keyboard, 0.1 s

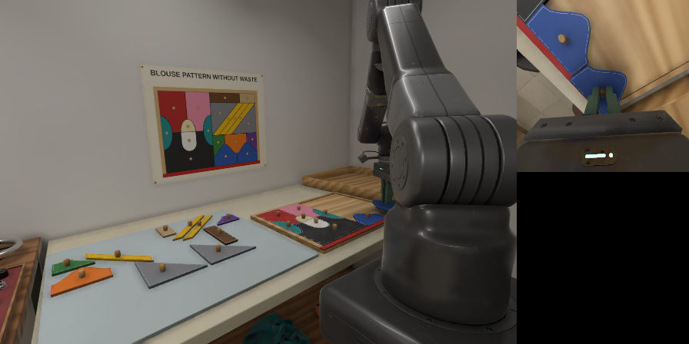R 425 275 872, -1 100 0, -9 0 100, 12. Base. Camera 1128, -1 18 98, 100 4 0

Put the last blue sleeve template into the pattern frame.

> f5 x12
